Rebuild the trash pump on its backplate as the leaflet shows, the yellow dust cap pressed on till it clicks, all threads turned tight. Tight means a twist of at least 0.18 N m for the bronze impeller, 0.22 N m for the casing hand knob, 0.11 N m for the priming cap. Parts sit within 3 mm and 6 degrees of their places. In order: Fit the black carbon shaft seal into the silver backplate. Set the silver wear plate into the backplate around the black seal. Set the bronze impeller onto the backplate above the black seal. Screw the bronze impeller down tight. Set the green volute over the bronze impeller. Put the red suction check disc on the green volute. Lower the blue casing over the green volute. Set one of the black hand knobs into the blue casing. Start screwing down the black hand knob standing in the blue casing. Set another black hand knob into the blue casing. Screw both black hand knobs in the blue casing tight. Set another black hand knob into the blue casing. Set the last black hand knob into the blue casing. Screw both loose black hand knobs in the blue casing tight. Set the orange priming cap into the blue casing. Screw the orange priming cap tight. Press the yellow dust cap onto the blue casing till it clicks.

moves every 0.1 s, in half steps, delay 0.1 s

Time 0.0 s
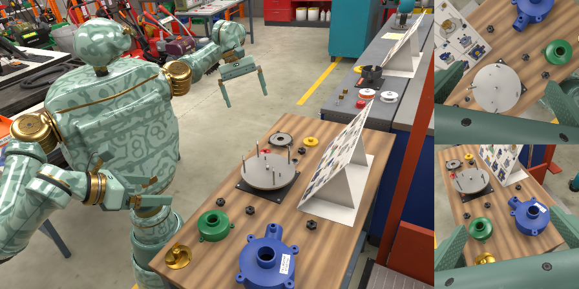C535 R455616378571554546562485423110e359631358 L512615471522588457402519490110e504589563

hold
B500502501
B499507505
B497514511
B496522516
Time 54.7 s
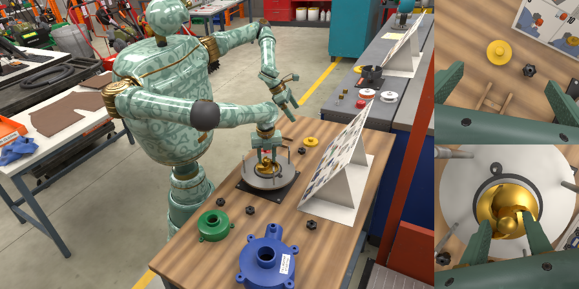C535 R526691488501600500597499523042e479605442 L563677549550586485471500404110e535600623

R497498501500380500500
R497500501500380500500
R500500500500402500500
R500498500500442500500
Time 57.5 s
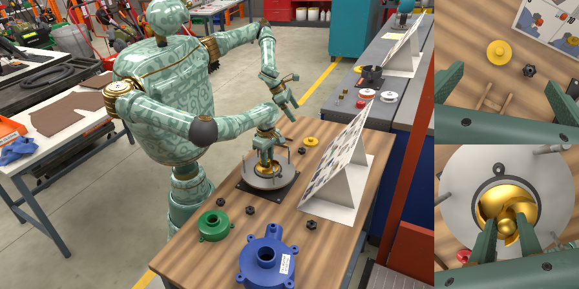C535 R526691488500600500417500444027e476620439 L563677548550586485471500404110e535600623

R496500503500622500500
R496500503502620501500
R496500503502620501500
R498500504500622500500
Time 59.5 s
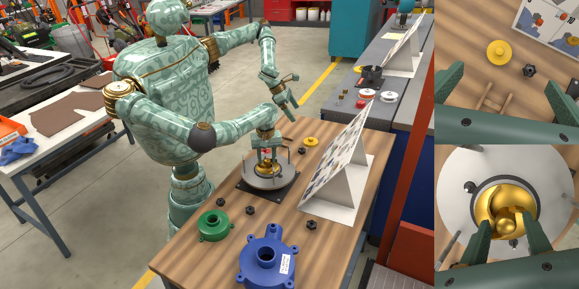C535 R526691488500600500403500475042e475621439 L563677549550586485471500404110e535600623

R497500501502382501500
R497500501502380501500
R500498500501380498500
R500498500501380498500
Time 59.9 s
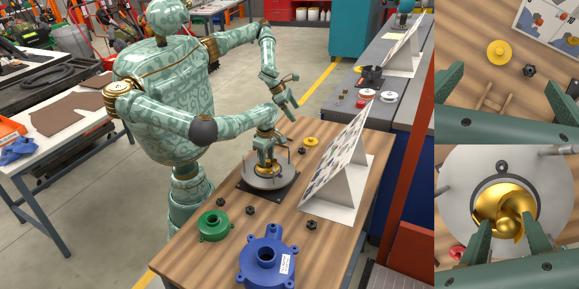C535 R526691488500600500456500410042e477615439 L563677549550586485471500404110e535600623

R497498501500382500500
R498498499500382500500
R500500500500380500500
R500500500502380501500e504488504
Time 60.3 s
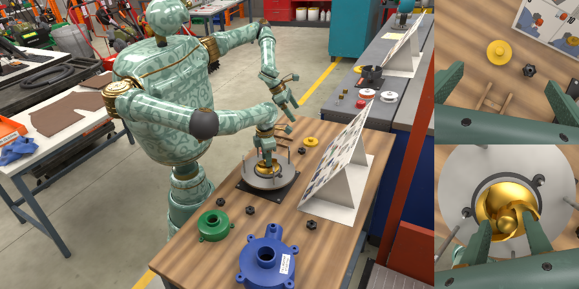C535 R526691488501600500539500408042e478611440 L563677549550586485471500404110e535600623

R497500501502380501500
R498498499500380500500
R498498499500380500500
R500498500500382500500
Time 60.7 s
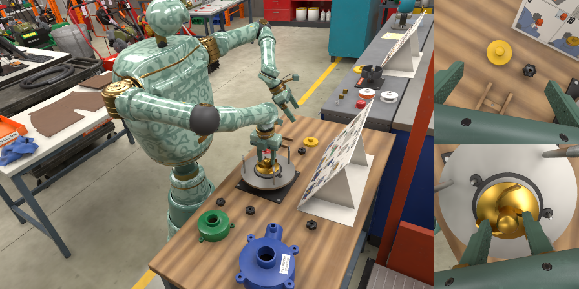C535 R526691488500600500595500470042e479607441 L563677549550586485471500404110e535600623

R500500500500382500500
R500500500500380500500
R498498499502380501500
R498498499502380501500
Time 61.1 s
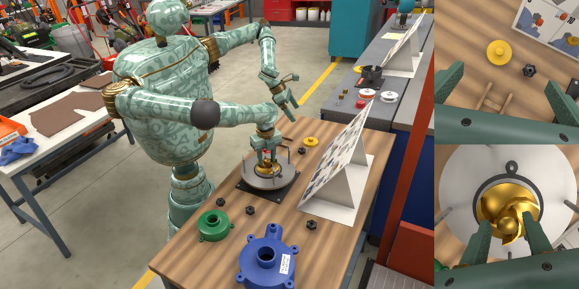C535 R526691488500600500585500553042e480604442 L563677549550586485471500404110e535600623

R500500500500388500500
R499500502500422500500
R500498500500458500460
R498498499500484500460
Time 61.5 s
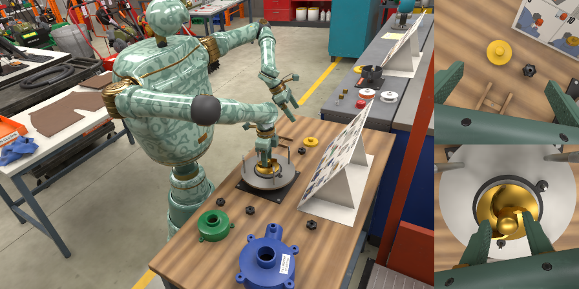C535 R526691488500600500534500594042e480603443 L563677549550586485471500404110e535600623

R498500499500496500462
hold
R498500499500508500500
R498500499500550500500
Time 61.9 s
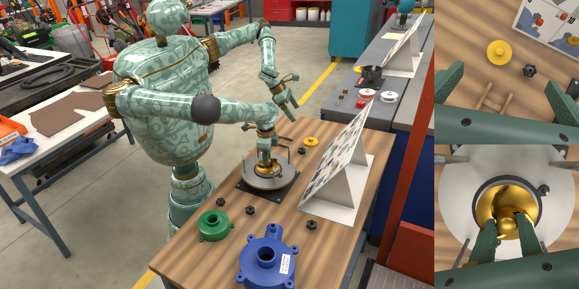C535 R526691488500600500530500595027e480603443 L563677549550586485471500404110e535600623

R498500499500594500500
R498500499500616500500
R498500499500622500500e496518491
R496500498500624500500
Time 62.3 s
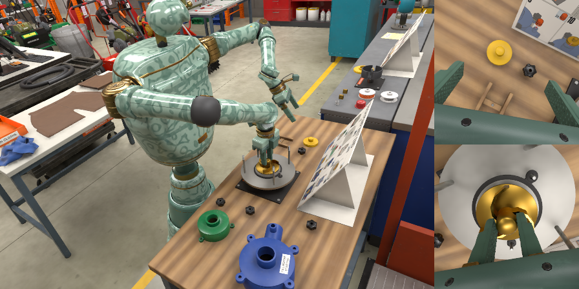C535 R526691488501600500581499558027e480605442 L563677549550586485471500404110e535600623

R496500498500622500500
R496500498500622500500
R496500498500622500500
R496500498500624500500
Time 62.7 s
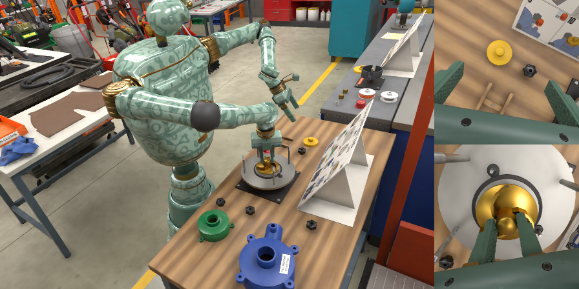C535 R526691488501600500597499475027e479608441 L564677549550586485471500404110e535600623

R496500498499622502500
R496500498499622502500
R496500498502622501500
R496500500502624501500
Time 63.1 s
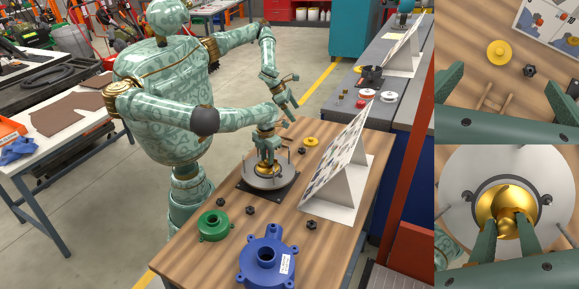C535 R526691488501600500543500410027e478612440 L563677549550586485471500404110e535600623

R496500500502624501500e492530494
R496500500501622503500
R496500500501622503500
R496500500500622500500
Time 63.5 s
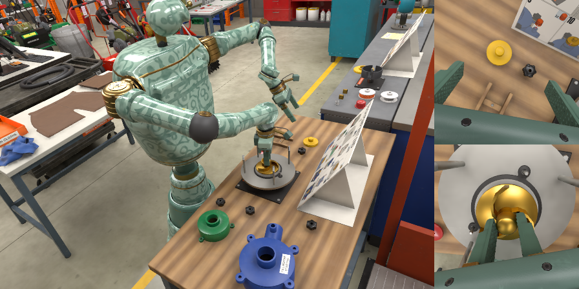C535 R526691488501600500458500409027e477617439 L563677548550586485471500404110e535600623

R496500500500622500500
R496500500500622500500
R496500500502622501500
R497500501502624501500
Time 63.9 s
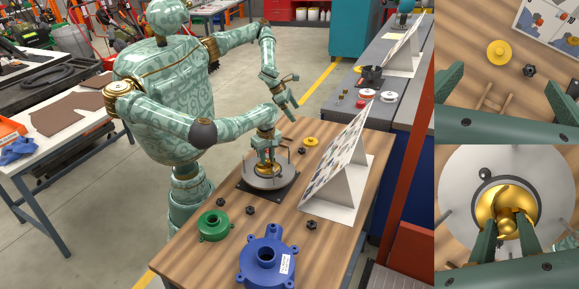C535 R526691488501600500404500473027e475622439 L563677549550586485471500404110e535600623

R496500503500622500500
R497500501500624500500
R497500501500616500500
R497500501500576500500
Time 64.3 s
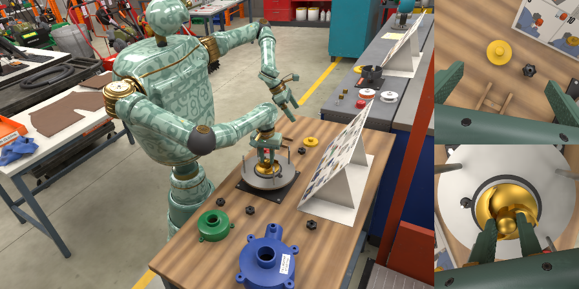C535 R526692488501600500417501556028e473628439 L563677549550586485471500404110e535600623

hold
R497500501500506500500
hold
R497500501502500501517
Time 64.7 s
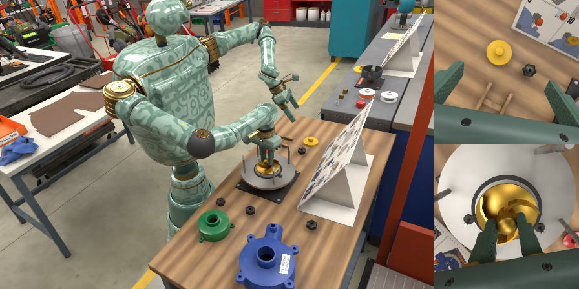C535 R526692488501600500432501574027e473629439 L563677549550586485471500404110e535600623

hold
hold
hold
R500494500
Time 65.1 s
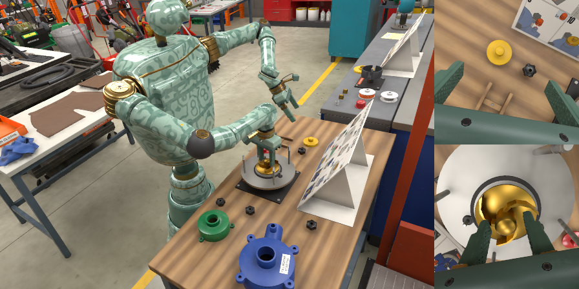C535 R526692488500600501432500573044e473629439 L563677549550586485471500404110e535600623

R500476500
R497454496497498496500
R488440483495490487500e491472464
R478436467493482474505e472472439
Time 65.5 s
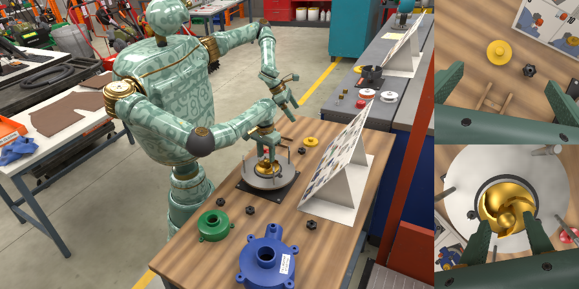C535 R525684487505600499430504571044e472625435 L563677549550586485471500404110e535600623

R461450445489476463500e445478412
R446466429486470455505
R435486421484464456500
R430500421480462463505
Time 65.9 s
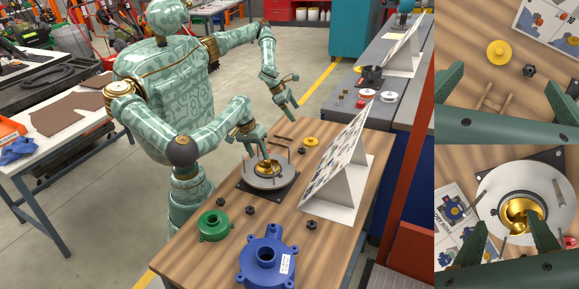C535 R515676473534594494422532554054e457621416 L563677548550586485471500404110e535600623

R427512421477462479500e404482428
R425518422471464495505e427450444
R424524420464468514500e454436462
R420528418459470529504e473444478
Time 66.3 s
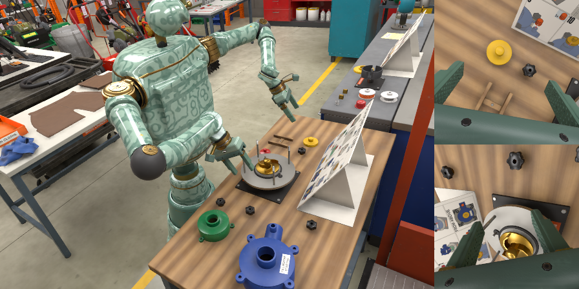C535 R499679457543589486414545524064e441614404 L563677548550586485471500404110e535600623

R417532414453474541500e496452491
R417534414449476548500e520456505
R419536415449480548500e538464519
R425536422451484545500e544472520
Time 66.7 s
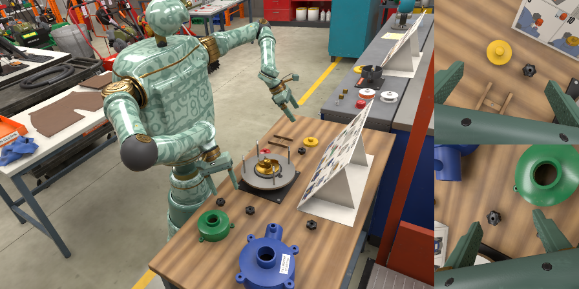C535 R483687440520590461402520496068e442605404 L563677548550585485471500404110e535600623

R437530433463488535500e540478522
R455522451475492523500e533478519
R476512472486498511500
R491504491494500504500
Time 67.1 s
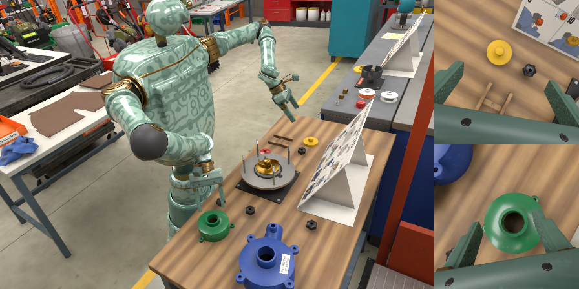C535 R473692429508583445401501487068e448601407 L563677548550586485471500404110e535600623

R498500499
hold
R500502500
R500516500e509506504
R499532502e521512512
